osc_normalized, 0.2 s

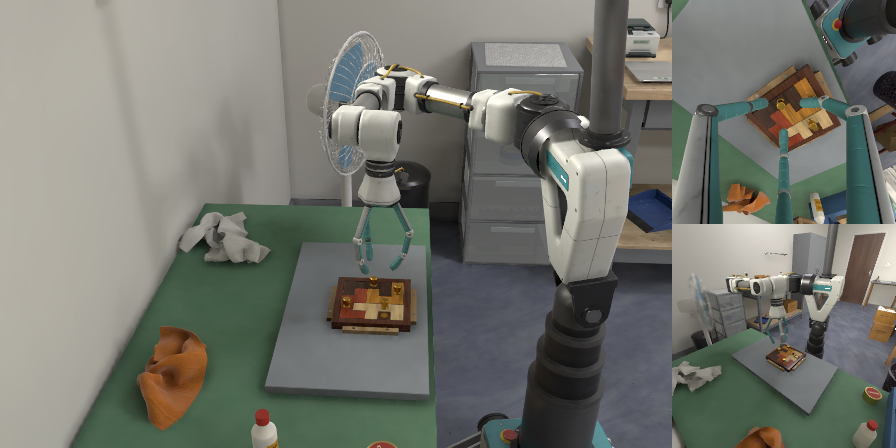R 413 -102 896, 4 10 -99, -28 96 9, 56, tips 0 -34 199, 30 17 200, -30 17 199. Base. Camera 548 1109 1708, -4 -86 -51, -100 6 -3

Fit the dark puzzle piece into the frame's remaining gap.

[-0.072, -0.002, 0.141, 0.344, -0.142, 0.001, 0.31, 0.000, 0.000, 0.000, 0.000, 0.000, 0.000, 0.000, 0.000, 0.000, 0.000, 0.000, 0.000]
